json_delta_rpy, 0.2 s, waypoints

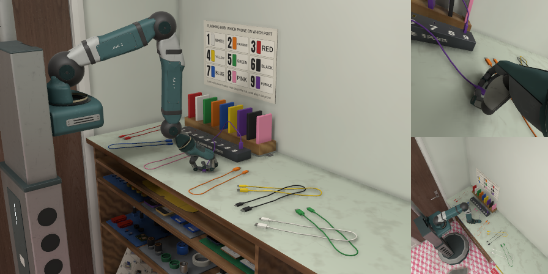R 509 -135 -6, 16 19 -97, 79 -62 1, 2, tips 19 34 105, 19 59 107, 7 44 69. Base. Camera -550 -1573 732, 56 76 -32, 80 -60 -1

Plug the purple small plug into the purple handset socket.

{"arm": {"position": {"x": -0.6, "y": -0.2, "z": -1.4}, "rotation": {"roll": -4.2, "pitch": 3.5, "yaw": 6.9}, "grip": 0.00, "thumb": {"thumb_x": -1.0, "thumb_y": 1.9, "thumb_z": 0.0}, "index": {"index_x": -0.1, "index_y": -2.7, "index_z": -0.8}, "middle": {"middle_x": 0.0, "middle_y": 0.0, "middle_z": -2.1}}}
